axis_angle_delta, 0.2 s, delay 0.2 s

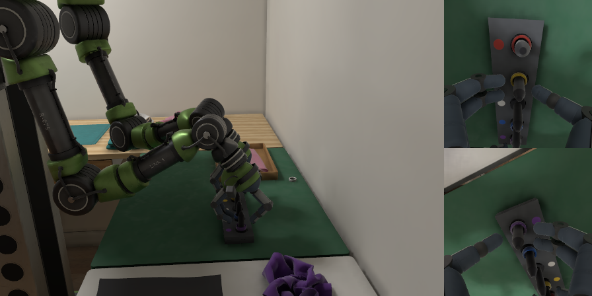R 536 -268 42, 0 0 -100, -96 29 0, 39, tips 0 -29 129, 12 28 131, -12 28 131. L 533 -111 41, 0 0 -100, 100 -4 0, 34, tips 0 27 130, 12 -25 130, -12 -25 131. Base. Camera 465 -1064 509, 3 94 -33, 100 -4 -2

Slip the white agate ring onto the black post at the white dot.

right position: 0.0 0.0 3.4; rotation: -0.16 0.96 0.22 0.1; gripper: 3.9; thumb: 0.0 0.0 0.0; index: 0.0 0.0 0.0; middle: 0.0 0.0 0.0
left position: 0.1 0.1 3.4; rotation: 0.11 0.09 0.99 0.5; gripper: 3.5; thumb: 0.0 0.1 0.0; index: 0.0 -0.1 0.1; middle: 0.0 0.0 0.0
base: 0.0 0.0 0.0
